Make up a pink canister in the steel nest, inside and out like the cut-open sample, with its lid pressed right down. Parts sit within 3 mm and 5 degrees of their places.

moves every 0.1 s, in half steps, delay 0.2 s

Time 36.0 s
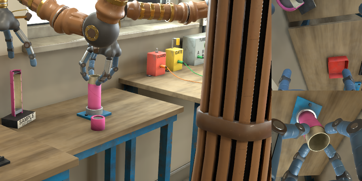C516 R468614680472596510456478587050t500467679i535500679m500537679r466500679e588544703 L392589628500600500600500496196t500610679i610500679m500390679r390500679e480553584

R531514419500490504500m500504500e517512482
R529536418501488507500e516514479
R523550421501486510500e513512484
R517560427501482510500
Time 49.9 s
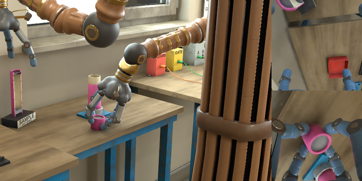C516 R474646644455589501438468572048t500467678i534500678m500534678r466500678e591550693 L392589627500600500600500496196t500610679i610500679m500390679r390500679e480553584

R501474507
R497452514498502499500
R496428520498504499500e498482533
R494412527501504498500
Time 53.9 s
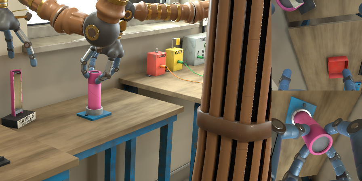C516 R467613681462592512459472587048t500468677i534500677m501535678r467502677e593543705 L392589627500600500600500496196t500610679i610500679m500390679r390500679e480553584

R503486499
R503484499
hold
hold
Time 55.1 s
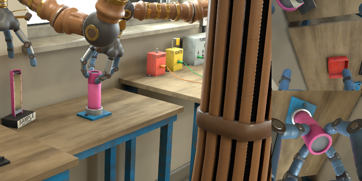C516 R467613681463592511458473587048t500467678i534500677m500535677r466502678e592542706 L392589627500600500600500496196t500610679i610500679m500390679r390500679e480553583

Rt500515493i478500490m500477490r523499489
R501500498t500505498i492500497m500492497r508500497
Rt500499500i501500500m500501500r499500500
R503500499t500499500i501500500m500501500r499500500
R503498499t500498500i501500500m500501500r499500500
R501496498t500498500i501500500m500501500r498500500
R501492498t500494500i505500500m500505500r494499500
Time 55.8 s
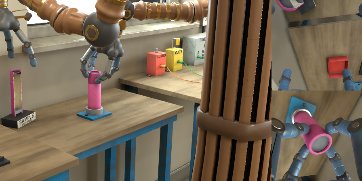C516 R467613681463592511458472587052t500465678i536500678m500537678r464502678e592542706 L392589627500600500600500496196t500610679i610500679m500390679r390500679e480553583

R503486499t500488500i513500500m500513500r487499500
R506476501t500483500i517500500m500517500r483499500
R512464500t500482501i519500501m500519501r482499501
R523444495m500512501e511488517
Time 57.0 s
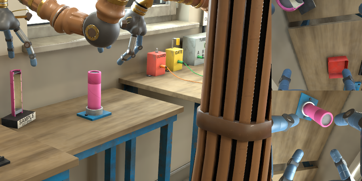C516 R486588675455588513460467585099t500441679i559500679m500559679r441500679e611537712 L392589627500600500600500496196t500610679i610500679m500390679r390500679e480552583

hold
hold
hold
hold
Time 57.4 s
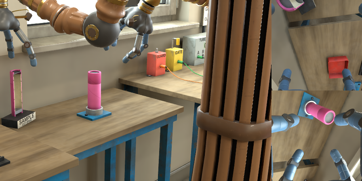C516 R492586674453587514461465585099t500441679i559500679m500559679r441500679e615536713 L392589628500600500600500496196t500610679i610500679m500390679r390500679e480552584

hold
R502498496
hold
hold
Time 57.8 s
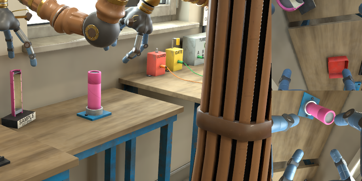C516 R492586674454588514460466585099t500441679i559500679m500559679r441500679e615536713 L392589628500600500600500496196t500610679i610500679m500390679r390500679e480552583

hold
hold
hold
hold
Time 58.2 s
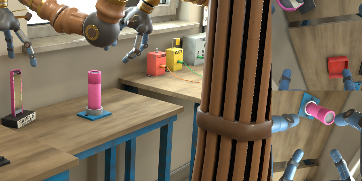C516 R492585673454588514460466585099t500441679i559500679m500559679r441500679e615536713 L392589628500600500600500496196t500610679i610500679m500390679r390500679e480552583

done
